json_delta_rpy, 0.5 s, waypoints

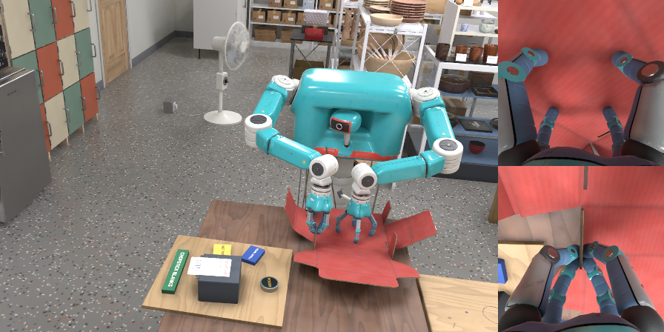R 560 -100 76, 12 0 -99, 70 71 8, 3, tips 0 -8 123, 8 0 123, 0 8 122, -8 0 123. L 450 37 15, 0 0 -100, -100 0 0, 90, tips 0 52 123, 54 0 123, 0 -52 123, -51 0 123. Base. Camera 1880 -166 940, -89 -11 -45, -14 99 4

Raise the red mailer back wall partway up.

{"right": {"position": {"x": -44.5, "y": 3.1, "z": 5.4}, "rotation": {"roll": 0.0, "pitch": 4.9, "yaw": -0.2}, "grip": 0.00, "thumb": {"thumb_x": 0.0, "thumb_y": 9.7, "thumb_z": -5.5}, "index": {"index_x": -14.4, "index_y": 0.0, "index_z": -8.5}, "middle": {"middle_x": 0.0, "middle_y": -13.4, "middle_z": -7.9}, "ring": {"ring_x": 13.7, "ring_y": 0.0, "ring_z": -7.7}}, "left": {"position": {"x": 0.5, "y": 1.3, "z": -10.3}, "rotation": {"roll": 0.2, "pitch": 0.1, "yaw": 0.4}, "thumb": {"thumb_x": 0.0, "thumb_y": -0.1, "thumb_z": 0.0}, "index": {"index_x": 4.5, "index_y": 0.0, "index_z": 1.0}, "middle": {"middle_x": 0.0, "middle_y": -0.6, "middle_z": 0.2}, "ring": {"ring_x": 4.4, "ring_y": 0.0, "ring_z": 1.2}}}
